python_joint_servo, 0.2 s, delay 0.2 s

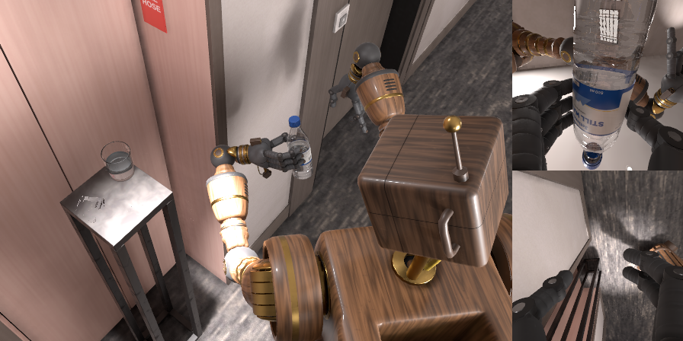R joints 70 -11 41 3 -106 150, 754 -91 1185, 6 12 -99, -75 -65 -13, 59, tips 0 -39 145, 23 38 147, 0 38 147, -23 101 131. L joints 30 9 73 -61 100 24, 565 96 1242, -21 -93 31, 96 -26 -12, 50, tips 0 36 145, 23 -31 147, 0 -32 147, -23 -33 146. Torso joints 905. Camera -302 346 2295, 60 -9 -79, -12 -99 2
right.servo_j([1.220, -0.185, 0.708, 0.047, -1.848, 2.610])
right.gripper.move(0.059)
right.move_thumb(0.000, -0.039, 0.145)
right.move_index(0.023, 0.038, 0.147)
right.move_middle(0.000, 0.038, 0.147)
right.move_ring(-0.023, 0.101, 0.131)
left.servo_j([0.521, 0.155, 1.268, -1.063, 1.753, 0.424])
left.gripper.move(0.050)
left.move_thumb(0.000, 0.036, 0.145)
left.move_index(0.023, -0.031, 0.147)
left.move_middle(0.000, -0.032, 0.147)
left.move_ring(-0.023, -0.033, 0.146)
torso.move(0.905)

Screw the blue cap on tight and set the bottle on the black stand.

right.servo_j([1.218, -0.185, 0.711, 0.046, -1.849, 2.609])
right.gripper.move(0.060)
right.move_thumb(0.000, -0.040, 0.145)
right.move_ring(-0.023, 0.103, 0.128)
left.servo_j([0.528, 0.219, 1.409, -0.741, 1.880, 0.736])
left.gripper.move(0.035)
left.move_thumb(0.000, 0.013, 0.139)
left.move_index(0.023, -0.019, 0.144)
left.move_middle(0.000, -0.019, 0.144)
left.move_ring(-0.023, -0.021, 0.144)
